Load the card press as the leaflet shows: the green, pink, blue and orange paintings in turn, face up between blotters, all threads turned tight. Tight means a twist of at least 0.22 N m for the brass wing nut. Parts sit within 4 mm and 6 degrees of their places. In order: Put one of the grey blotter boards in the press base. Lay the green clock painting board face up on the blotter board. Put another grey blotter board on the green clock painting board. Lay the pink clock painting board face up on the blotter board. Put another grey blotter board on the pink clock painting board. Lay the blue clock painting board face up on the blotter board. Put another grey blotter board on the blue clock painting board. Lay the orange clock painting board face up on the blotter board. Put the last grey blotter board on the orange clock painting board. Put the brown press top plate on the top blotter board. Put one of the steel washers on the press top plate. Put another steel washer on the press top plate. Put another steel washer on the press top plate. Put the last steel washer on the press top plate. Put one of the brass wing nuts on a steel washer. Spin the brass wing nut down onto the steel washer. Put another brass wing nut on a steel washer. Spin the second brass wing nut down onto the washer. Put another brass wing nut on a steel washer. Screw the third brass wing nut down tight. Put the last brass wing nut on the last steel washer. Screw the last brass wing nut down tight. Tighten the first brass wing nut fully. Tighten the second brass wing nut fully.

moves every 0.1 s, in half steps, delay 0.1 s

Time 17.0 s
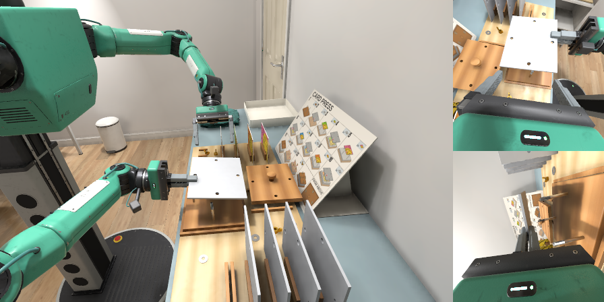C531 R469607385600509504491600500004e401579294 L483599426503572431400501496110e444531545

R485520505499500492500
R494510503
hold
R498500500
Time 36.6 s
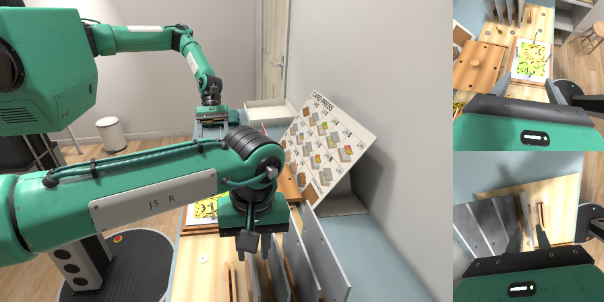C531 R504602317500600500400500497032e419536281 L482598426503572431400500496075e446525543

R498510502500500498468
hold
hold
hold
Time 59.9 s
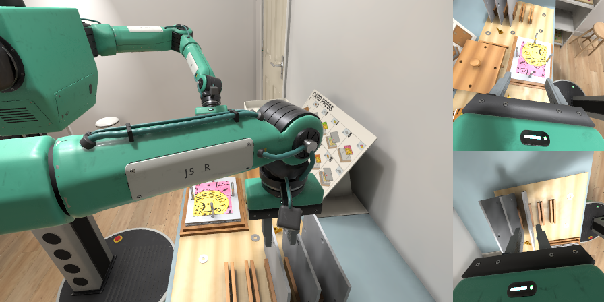C531 R516591317501600500400501497032e428529286 L482599426503572430400500496075e446525543

R498520502
R498532502500500500500
R496542502
R498540502
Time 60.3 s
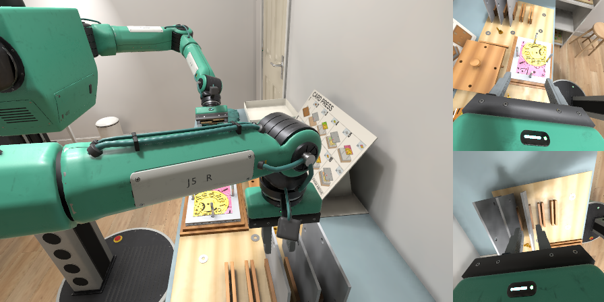C531 R516597317501600500400501497032e429530286 L482599426503572430400500495075e446525543

R498532504502500500500
R498518504
R498506502500500500468
hold
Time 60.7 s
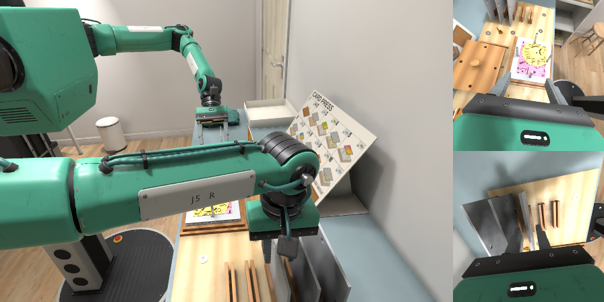C531 R516603318501600501400501497028e429533287 L482599426503572430400500496075e446525543

hold
hold
R498472502
R498430504
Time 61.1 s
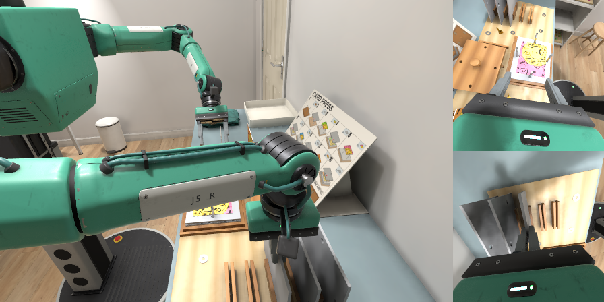C531 R516603317500600500400500497004e429533287 L482599426503572430400500496075e446525543

R494404516500500498500
R490408537501500494500e502468496
R483430569499500490500e502474498
R477452598499500486500
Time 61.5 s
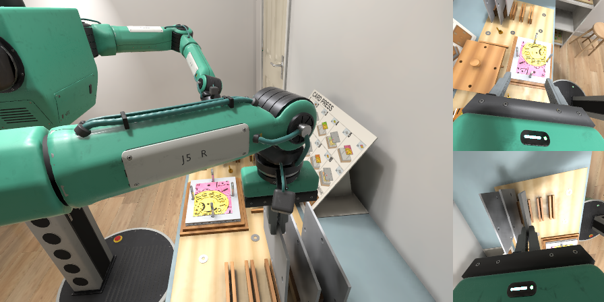C531 R514584325505600500400505497004e428526285 L482599426503572430400500496075e446525543

R470468622502500484500
R469478636502500480500
R467484635502500478500
R468488630502500474500e528506525
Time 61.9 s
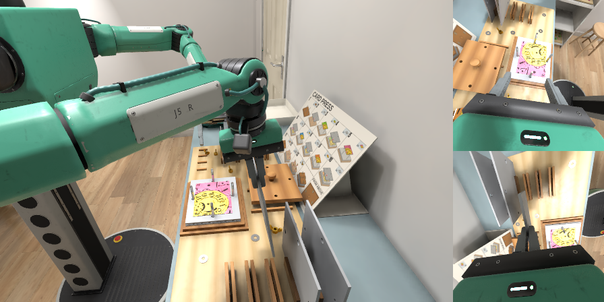C531 R510580348517599500402517497004e430526286 L482599426503572430400500495075e446525543

R470494608501500468500e520504518
R474502586502498460500e509516511
R478512562502498454500e496530502
R482522546503500448500e488538497
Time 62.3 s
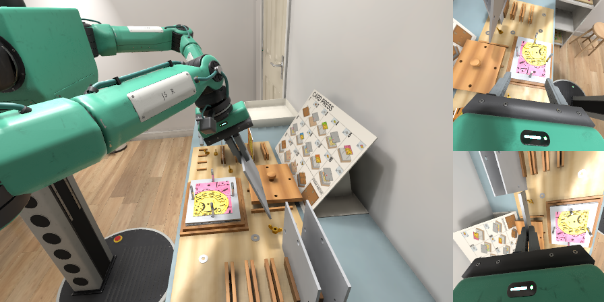C531 R504580369542591501409542497004e433528290 L482599426503572430400500496075e446525543

R482530536503500444500e484546496
R483534535503498444500e484556500
R471542533503498444500e482568504
R447550531502500442500e475582508
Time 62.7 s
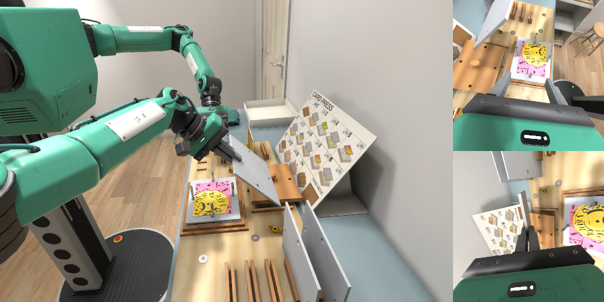C531 R500588378577564503436577498004e429541289 L482599426503572430400500495075e446525543

R419556524502500442500e465592511
R398558520502500442500e456598514
R392562518501500446500e454600520
R396562518503500448500e457594528
